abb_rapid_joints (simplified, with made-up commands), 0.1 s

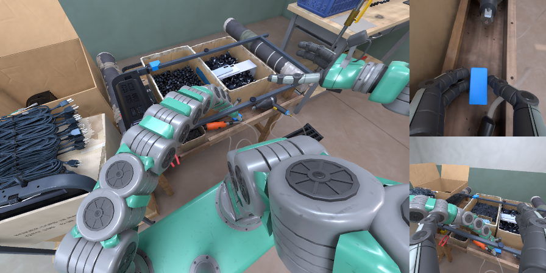R joints 109 -3 28 33 20 29 -19, 230 -433 1222, 94 25 -22, 27 -96 8, 126, tips 0 -75 146, 12 74 147, -12 74 147. L joints -46 25 -6 12 45 11 28, 457 -550 704, -2 -59 -81, -100 -3 5, 28, tips 0 24 145, 12 -23 146, -12 -20 146. Camera 10 -37 1478, 46 -29 -84, -53 -85 0
T_ROB_R: MoveAbsJ [108.5,-2.7,28.0,32.8,19.7,28.5,-19.2], v10, fine, tool0;
T_ROB_R: g_MoveTo 126.1;
T_ROB_R: Set_thumb [0.0,-74.9,145.6];
T_ROB_R: Set_index [11.5,73.6,146.7];
T_ROB_R: Set_middle [-11.5,73.6,146.7];
T_ROB_L: MoveAbsJ [-46.3,25.3,-6.2,12.1,44.6,10.5,28.1], v10, fine, tool0;
T_ROB_L: g_MoveTo 27.7;
T_ROB_L: Set_thumb [0.0,23.7,144.6];
T_ROB_L: Set_index [11.5,-22.8,146.3];
T_ROB_L: Set_middle [-11.5,-19.6,145.9];

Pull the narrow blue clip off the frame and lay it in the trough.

T_ROB_L: MoveAbsJ [-46.1,25.1,-6.1,12.2,44.6,10.7,28.0], v30, fine, tool0;
T_ROB_L: g_MoveTo 32.6;
T_ROB_L: Set_thumb [0.0,23.0,144.4];
T_ROB_L: Set_middle [-11.5,-30.6,146.9];
